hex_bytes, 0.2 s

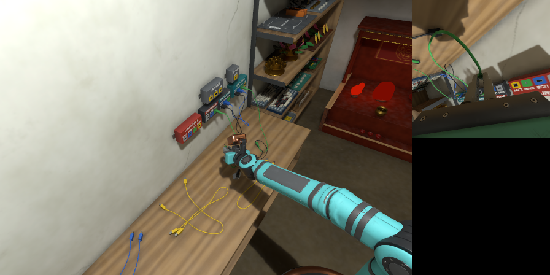R 53 863 833, -38 38 84, -92 -20 -33, 11. Camera 1037, -4 68 73, 100 6 0

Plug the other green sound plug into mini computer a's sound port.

7158D77CE6A88736FEFFF
